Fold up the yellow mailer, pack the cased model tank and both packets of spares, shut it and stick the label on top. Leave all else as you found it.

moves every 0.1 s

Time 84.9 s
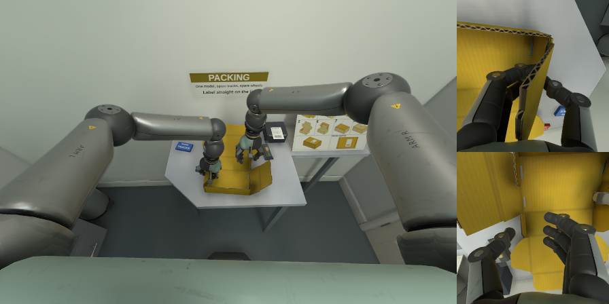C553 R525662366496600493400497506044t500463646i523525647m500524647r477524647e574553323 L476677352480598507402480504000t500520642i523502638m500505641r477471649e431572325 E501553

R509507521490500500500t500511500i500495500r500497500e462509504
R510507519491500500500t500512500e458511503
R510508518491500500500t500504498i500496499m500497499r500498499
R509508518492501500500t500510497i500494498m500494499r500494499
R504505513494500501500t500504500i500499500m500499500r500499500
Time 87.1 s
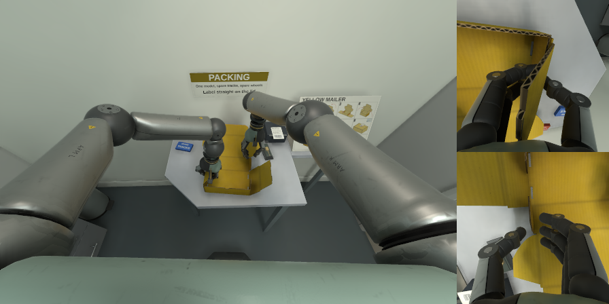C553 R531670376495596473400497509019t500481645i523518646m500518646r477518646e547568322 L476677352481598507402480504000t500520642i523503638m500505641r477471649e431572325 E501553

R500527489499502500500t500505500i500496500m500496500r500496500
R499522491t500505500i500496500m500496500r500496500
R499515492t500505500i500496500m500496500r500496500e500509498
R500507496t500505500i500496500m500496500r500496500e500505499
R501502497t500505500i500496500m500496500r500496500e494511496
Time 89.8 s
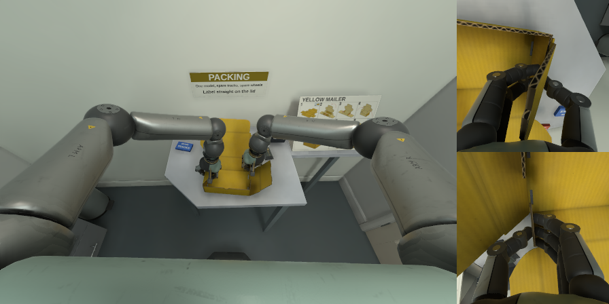C553 R530677363499597524400497508000t500493644i523507646m500507646r477508646e590576316 L476676352480598507402480504000t500520642i523503637m500505641r477471649e430572325 E501553

R498504482526500498500
R497506483526500498500
R497508483526500498500
R498509484525500498500e495506500
R498509486521500498500
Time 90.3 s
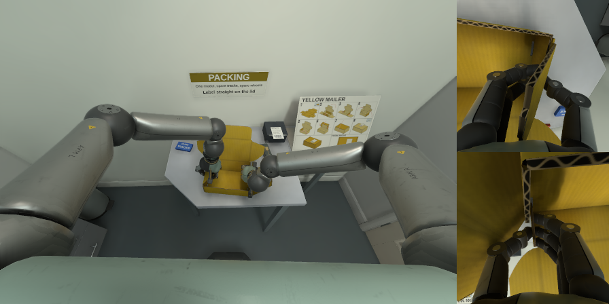C553 R528680356502575566400497507000t500493644i523508646m500507646r477507646e595582312 L476677353480598507402480504000t500520642i523503637m500505641r477471649e431572326 E501553

R499507491515499498500
R500504496
R500502499502499499500
hold
hold
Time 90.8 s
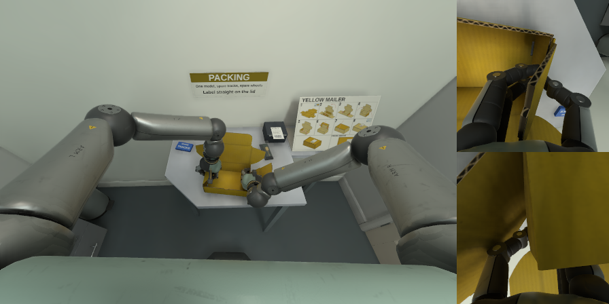C553 R529681353503565576400497507000t500493644i523508647m500507646r477507646e590580315 L476677353480598507402480504000t500520642i523503637m500505641r477471649e431572326 E501553

R499502498501501499500
R498502495t500522487i500486493
R498502494501502499500
R498502494502502499500
hold
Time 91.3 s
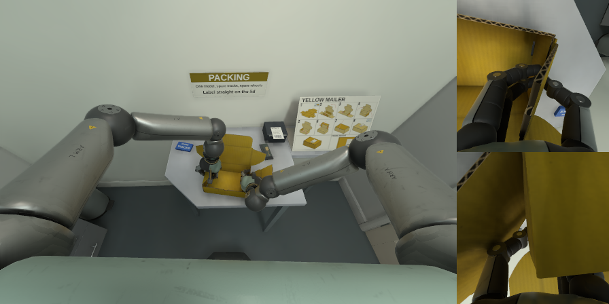C553 R528682351506564577401497510000t500493644i523508646m500507646r477507646e589583314 L476677353480598507402480504000t500520642i523504637m500505641r477471649e431572326 E501553

hold
hold
R499502497500501499500
R498503495501502499500
R498503493501502499500
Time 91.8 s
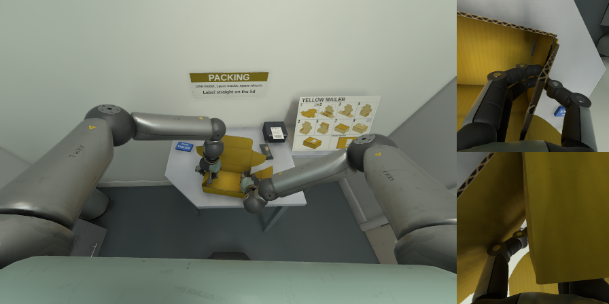C553 R528682350508563578401497512000t500493644i523508646m500507646r477507646e589586313 L476677353480598507402480504000t500520642i523504636m500505642r477471649e431572326 E501553

R498503494501502499500
R499503496
hold
hold
Lr500508497
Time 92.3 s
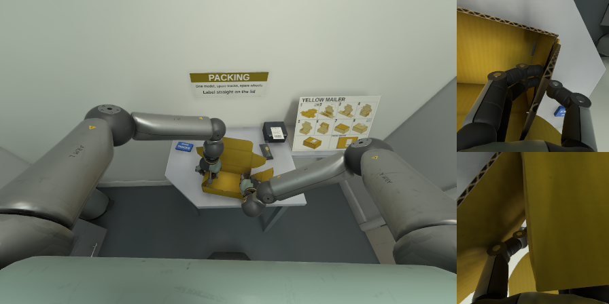C553 R528682348510561578401498515000t500493644i523508646m500507646r477507646e589588312 L476677353480598507402480504000t500520642i523505636m500505642r477471649e431572326 E501553

Lr500515496
Lr500514496
Lr500514495
Lr500513495
Lr500513494
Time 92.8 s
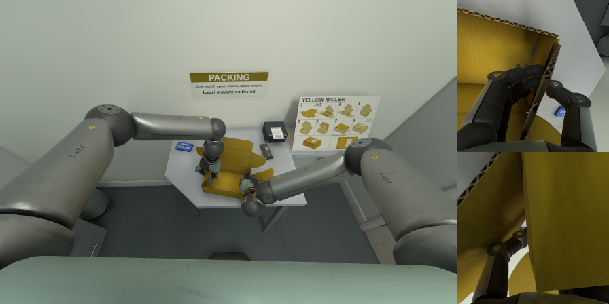C553 R528682348510561578401498515000t500493644i523508646m500507646r477507646e589588312 L476677353480598507402480504000t500520642i523505636m500505642r477492642e431572326 E501553

Lr500513493
Rt500522488i500485493m500486493r500489495 Lr500512493
hold
Lr500512492
hold
Li500506496r500511493
Li500507495
R499502499 Li500508494
Re490498505 Lm500505498
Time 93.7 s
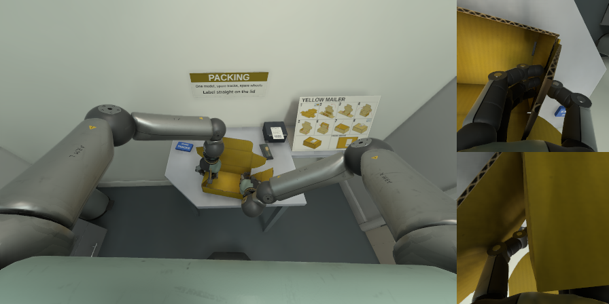C553 R528682348510561578401497515000t500493644i523508646m500507646r477507646e589588312 L476677353480598507402480505000t500521642i523506635m500506641r477499638e431572326 E501553

hold
Re487497506
Re485497506
Rt500511495i500492497m500493497r500495498
Rt500500499i500499500m500499500r500499500
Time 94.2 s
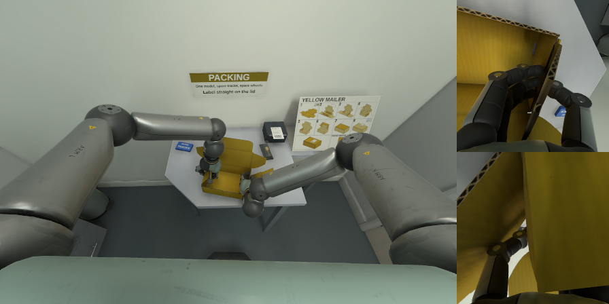C553 R528682348510561579401497514000t500492645i523508647m500508646r477507646e583586315 L476677353481598507402480505000t500521642i523506635m500506641r477499638e431572326 E501553

R499501500t500499500i500501500m500501500r500501500
R500500500
R500499499499500500500t500500499i500501500m500501500r500501500
R499496496497501500500t500499500i500501500m500501500r500501500
R499490492493502501500t500495500i500505500m500505500r500505500
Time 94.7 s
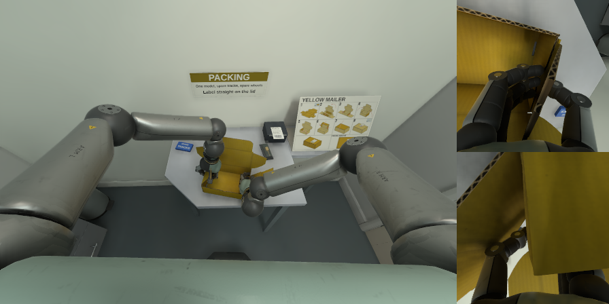C553 R527681347510564576401498515002t500489645i523510647m500510647r477509646e586588313 L476677352481598507402480505000t500521642i523506635m500506641r477499638e431572325 E501553

R500481489490501503500t500490500i500508500m500508500r500509500e530518478
R502474487487500505500t500488500i500510499m500511500r500512500e530522473
R506464486481498508500t500488500i500511499m500512500r500512500e534513475
R514455487477496512500t500490500i500509500m500510500r500510500e543492477
R526453490478494516500e561470470
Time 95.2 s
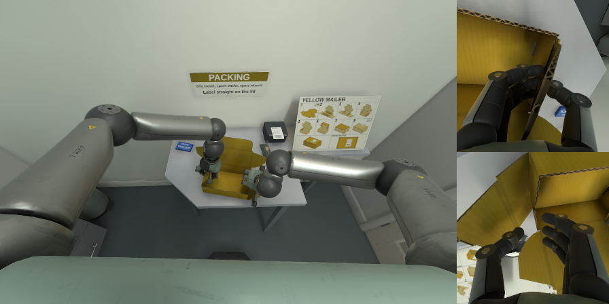C553 R531664339496586551402487514031t500475645i523524646m500524647r477524646e605594300 L476677352481598507402480505000t500521642i523506635m500506641r477500638e431572326 E501553

R536460493480493518500i500503500e569461459
R544469497483493520500
R547479500486493520500
R544490502490495518500
R538497503492496515500
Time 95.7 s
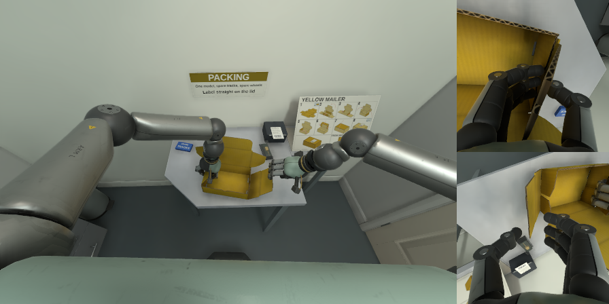C553 R554653337462589524410458512036t500473645i523526646m500526647r477526646e635576273 L476677353480598507402480505000t500522642i523506635m500506641r477500638e430572326 E501553

R522500502496498509500
R507499501
hold
R499499500500500500500
hold
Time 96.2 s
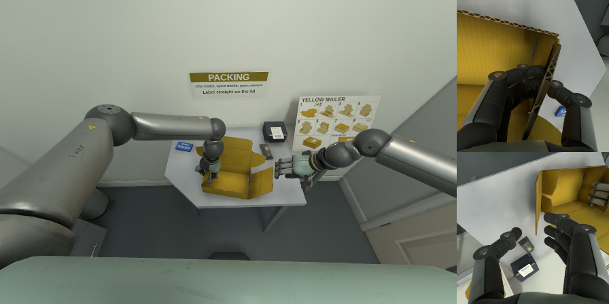C553 R558653337457587522412453512036t500473645i523526646m500526647r477526646e638574268 L476677353480598507402480505000t500521642i523506635m500506641r477500638e430572326 E501553

hold
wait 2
R498500500
R497500501
hold
hold
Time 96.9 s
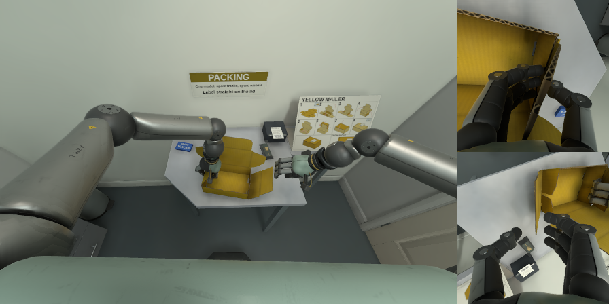C553 R558653338457587522412453512036t500473645i523526646m500526647r477526646e638574268 L476677353480598507402480505000t500522642i523506635m500506641r477500638e430572326 E501553

R506513499498499502500
R512528499496498505500
R510537499496499505500
R501538501498499505500
R486529502500499504500
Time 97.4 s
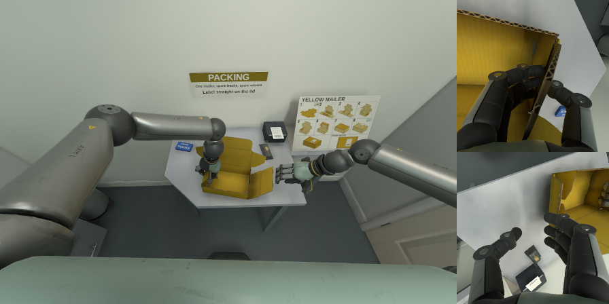C553 R561667338450585516416448513036t500473645i523526646m500526647r477526646e636579268 L476677353480598507402480505000t500522642i523506635m500506641r477500637e430572326 E501553

R474518504500500504500
R466505506501500503500
R461497507501500503500
R459492506e485510520
R460491506e484507523
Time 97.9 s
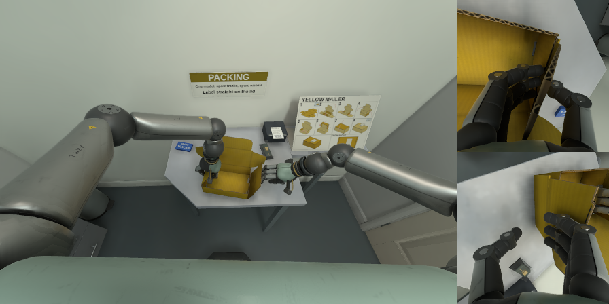C553 R543671341445582517419443512036t500473645i523526646m500526647r477526646e630587276 L476677353480598507402480505000t500522642i523506635m500506641r477500637e430572326 E501553

R462495506500500498500
R464502506499500495500
R468510505497501488500
R473517503496502480500i500502501
R479523501495502473500i500505502
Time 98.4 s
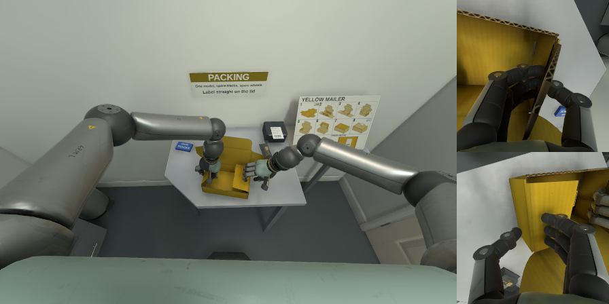C553 R526673344460590514411458515035t500473645i523523645m500526647r477526646e614592293 L475677353480598507402480505000t500522642i523506635m500506641r477501637e430572326 E501553

R486526500495503469500i500505502
R492525499495503468500e427495547
R497522498495502470500e425485542
R501516499495502476500e434487529
R502511499496501482500
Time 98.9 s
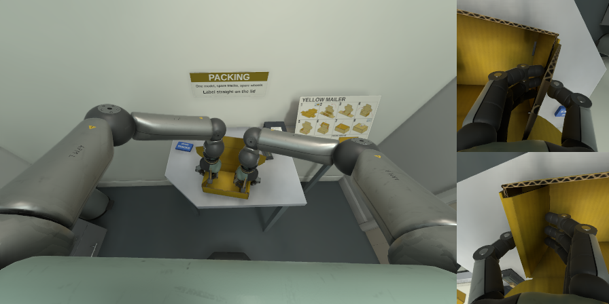C553 R524685344510599505402509520036t500472645i523528647m500527647r477526646e580589314 L476677352481598507402480505000t500522642i523506635m500506641r477500637e431572325 E501553

R502506499498501490500i500499500
Rm500499500
Ri500498500r500499501
hold
Rr500500501
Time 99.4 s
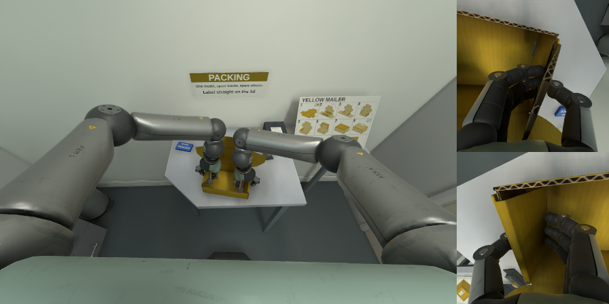C553 R525687344518598504404517520036t500472645i523527647m500526647r477526647e573589316 L476677352480598507402480505000t500522642i523506635m500506641r477501637e431572325 E501553

Rt500504500i500496500r500501500
R501500499t500505500i500494499m500500499e499496502
R502500499i500499499m500500499e500494503
R503499499t500505500m500501500e500494503
R503499498t500505500e500494503
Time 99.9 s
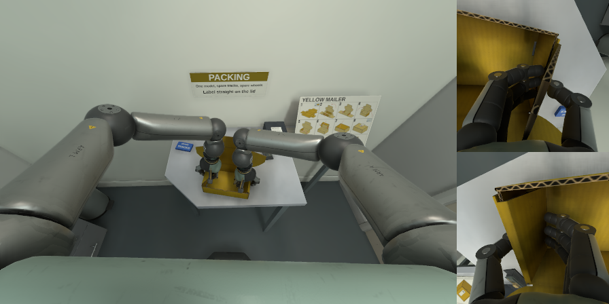C553 R525687344519598504404517521032t500477645i523527647m500527646r477528647e573587316 L476677352481598507402480505000t500522642i523506635m500506641r477501637e431572325 E501553

R502499499i500499500e500493503
R503499498t500504500i500499500e500494502
R503499499t500504500i500499500e500494502
R503500499t500504500e500494502
Rt500504500e498493503
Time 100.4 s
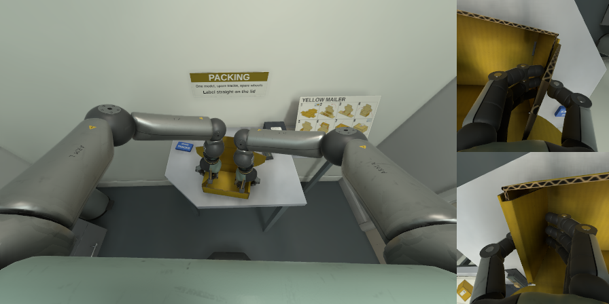C553 R526687344518598504404517521027t500483645i523528647m500528647r477529647e574584318 L476677352481598507402480505000t500522642i523506635m500506641r477501637e431572325 E501553

Rt500504500
Rt500501500m500499500
R501500498t500509496i500493498m500494499r500493498
Rt500518491i500488497m500489497r500487497
R501500499t500523488i500485496m500485496r500484496
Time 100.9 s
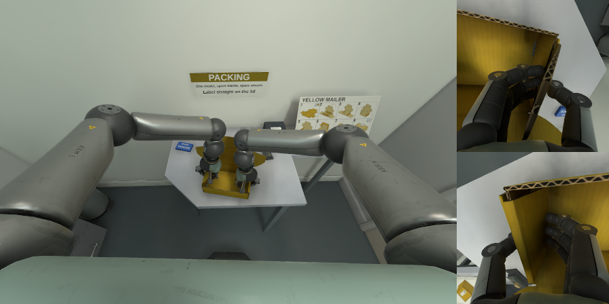C553 R527687344518598504404517521023t500486644i523527646m500527646r477527647e574583318 L476677352481598507402480505000t500522642i523506635m500506641r477501637e431572325 E501553

Rr500486496
Rt500520490i500488497r500488497
Rm500492498r500490497
Rt500515493i500493498m500493499r500492498
R496499500500499502500i500493498
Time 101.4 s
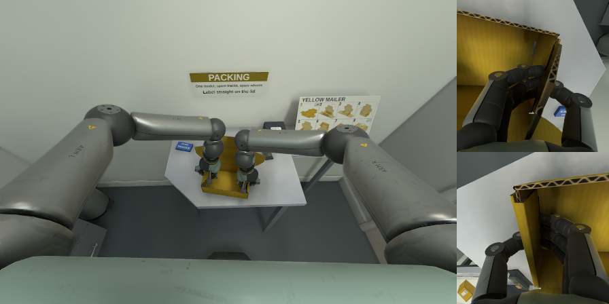C553 R528687344519598503404518521005t500494641i523517644m500517644r477518645e574583318 L475677352480598507402480505000t500522642i523507635m500507641r477501637e431572325 E501553

R498502501501498508500t500516492i500492498r500492498e516497498
R499504501501497513500m500493498r500491498
R501506501502497516500t500517492i500491498m500492498
R501507501502498515500t500516492i500490497
R500507501
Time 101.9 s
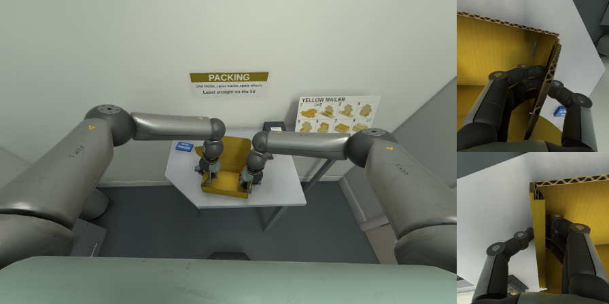C553 R528688345498600506401497517004t500496641i523517645m500518645r477518646e589582314 L475677353480598507402480505000t500522642i523507635m500507641r477502637e431572326 E501553

Rt500514493i500489496m500491497r500490497
Rt500515492i500491497
hold
Rt500510495i500494498m500494498r500494498
R498505500t500502499i500498500m500499500r500498500
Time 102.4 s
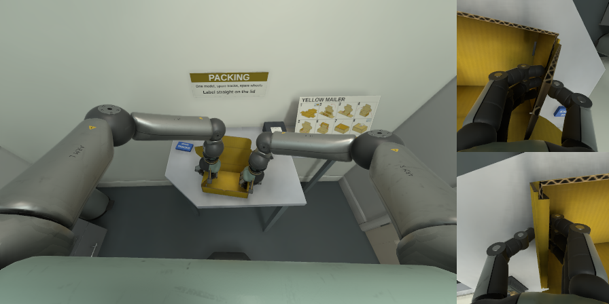C553 R528689345496600506401495516003t500497641i523518645m500518645r477518646e591583314 L475677353480598507402480505000t500523642i523507635m500507641r477502636e431572326 E501553

R498504500t500499500i500501500m500501500r500501500
R498501500
R498496501t500499500i500501500m500501500r500501500
R498487503i500501500m500501500r500501500
R499480503t500497500i500504500m500504500r500504500
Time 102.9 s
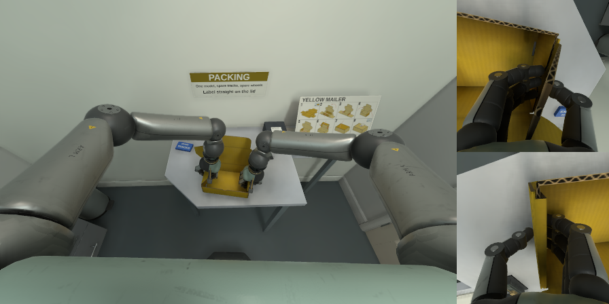C553 R528687345496600506401496517009t500493642i523519646m500520646r477520646e591582313 L476677352480598507402480505000t500523642i523507634m500507641r477502636e431572325 E501553

R500479503t500488501i500508500m500508500r500508500
R500483503t500479502i500510501m500510501r500509501
R500491502t500480503i500507501m500507501
Rt500489502i500503501m500503501r500502501
Ri500499500m500499500
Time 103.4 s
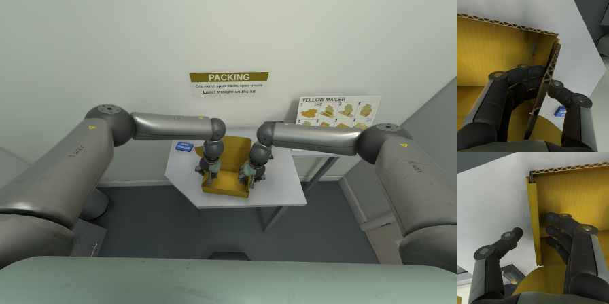C553 R528680346496600506401495517038t500473645i523529647m500529647r477529647e592578314 L476677352480598507402480505000t500523642i523507635m500507641r477502636e431572325 E501553

Rr500498500
Ri500498500m500497500r500498499
Ri500498500
R500499499r500499500
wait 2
R498502498t500499500i500501500m500501500
R495504497499499499500t500495500i500504500m500504500r500504500
R492505497498499497500t500492500i500508500m500508500r500507500
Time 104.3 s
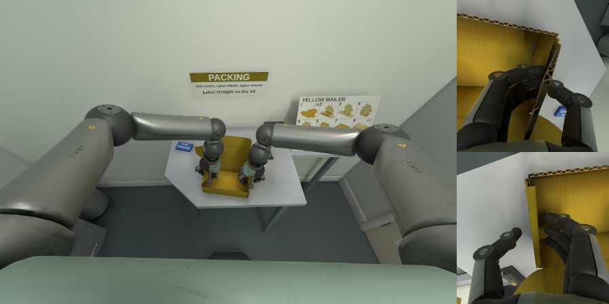C553 R527681346497600505401496516038t500472645i523527647m500527647r477527647e591579314 L476677352480598507402480505000t500523642i523507635m500507641r477502636e431572325 E501553

R490506497498499496500t500489500i500510500m500510500r500510500
R490508497498500497500t500488500i500511500m500511500r500511500
R490509497499500497500t500489500i500510500m500510500r500510500
R491511499r500507500
R491513500e485505502
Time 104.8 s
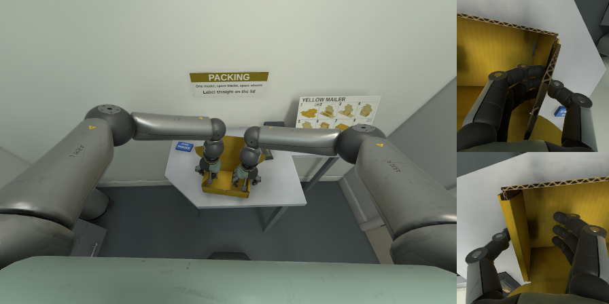C553 R522686345502600503401502516066t500457645i523541647m500541647r477541647e581582317 L476677352480598507402480505000t500523642i523507635m500507641r477502636e431572325 E501553

R494514500499500500500
R497512500
R499511499
R501511499i500502501m500502500
R501511499i500503501r500502500
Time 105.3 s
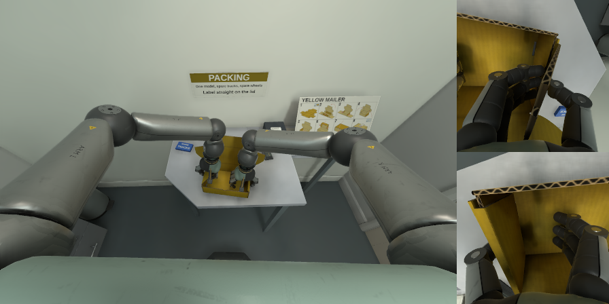C553 R520690346500600502401500515067t500456645i523540645m500540646r477541646e579584317 L476677353480598507402480504000t500523642i523507635m500507641r477502636e431573326 E501553

R502511498i500504501m500504501
Rr500503500
Ri500505502m500505501
Ri500506502m500505502r500504501 Lt500503500i500494505m500493505r500494505
Rm500506502 Lt500519501i500488507m500487506r500488506
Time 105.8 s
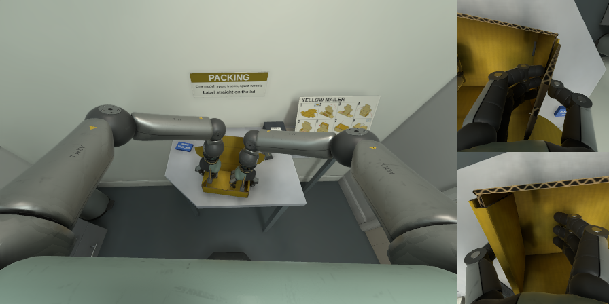C553 R520690346499600502401499515067t500456645i523541645m500541646r477541646e580584317 L476677353480598507402480505000t500523642i523507635m500506642r477502637e431572326 E501553

Ri500506503r500504501 Lt500521501i500488507m500486506r500487506
Ri500506503m500506502r500504501 Lt500522501i500487506m500488504r500488505
Ri500506502 Lt500521498i500487505m500488503r500489503
Rm500505501 Lt500510499i500488504m500489502r500490502
Rr500501500 Lt500495500i500489503m500489502r500491501
